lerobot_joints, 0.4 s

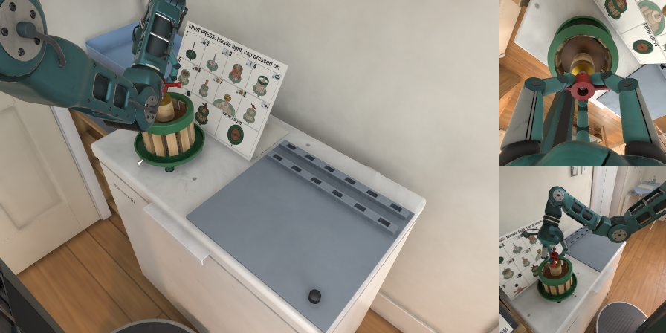R joints -41 35 86 39 -103 123, 402 375 240, 0 0 -100, 40 -91 0, 29, tips 0 -22 151, 20 11 151, -21 12 151. Torso joints 839. Base. Camera 88 -459 789, 42 57 -71, 81 -59 1
{"j1.pos": -41.4, "j2.pos": 35.2, "j3.pos": 86.1, "j4.pos": 39.3, "j5.pos": -103.4, "j6.pos": 123.2, "grip.pos": 20, "thumb_x.pos": 0.0, "thumb_y.pos": -22.4, "thumb_z.pos": 151.2, "index_x.pos": 19.7, "index_y.pos": 11.4, "index_z.pos": 151.4, "middle_x.pos": -20.8, "middle_y.pos": 12.0, "middle_z.pos": 151.4, "t1.pos": 838.9, "forward.pos": 0.0, "left.pos": 0.0, "turn_left.pos": 0.0}

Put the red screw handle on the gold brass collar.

{"j1.pos": -41.4, "j2.pos": 34.3, "j3.pos": 84.8, "j4.pos": 38.9, "j5.pos": -101.6, "j6.pos": 121.7, "grip.pos": 10, "thumb_x.pos": -1.0, "thumb_y.pos": -12.3, "thumb_z.pos": 147.1, "index_x.pos": 4.6, "index_y.pos": 7.3, "index_z.pos": 145.3, "middle_x.pos": -3.8, "middle_y.pos": 1.0, "middle_z.pos": 142.4, "t1.pos": 838.9, "forward.pos": 0.0, "left.pos": 0.0, "turn_left.pos": 0.0}
